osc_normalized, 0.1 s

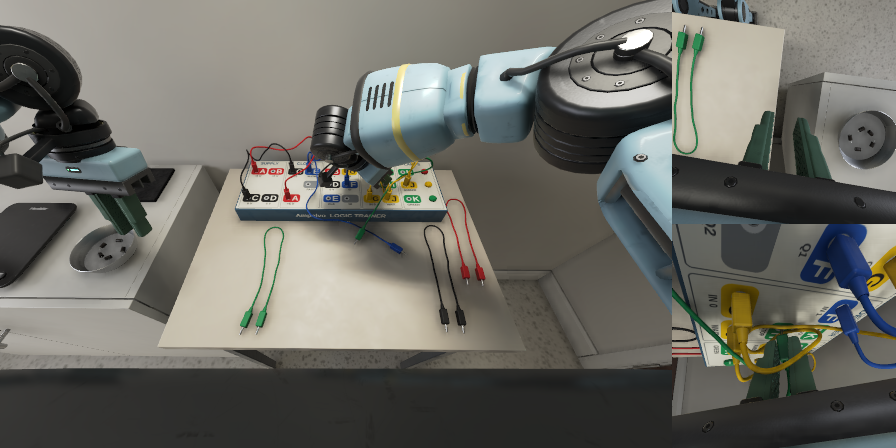R 621 -114 876, 33 -57 -75, 87 50 1, 11. L 415 321 961, -28 3 -96, 11 99 0, 22. Base. Head 0 54. Camera 200 0 1263, 59 0 -81, 0 -100 0

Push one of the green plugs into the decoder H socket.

[0.000, 0.000, 0.000, 0.000, 0.000, 0.000, 1.00, 0.000, 0.000, 0.000, 0.000, 0.000, 0.000, 0.61, 0.000, 0.000, 0.000, 0.000, 0.000]
